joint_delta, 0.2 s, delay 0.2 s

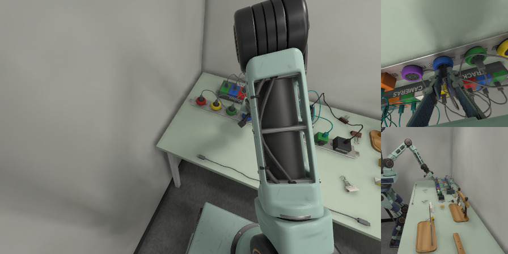R joints -36 48 -26 114 -25 -14 51, 613 104 66, 58 -1 -82, 3 100 1, 15. Torso joints 358. Base. Camera -14 163 724, 54 22 -82, 38 -92 0

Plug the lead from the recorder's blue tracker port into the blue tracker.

R500500499501499500501515
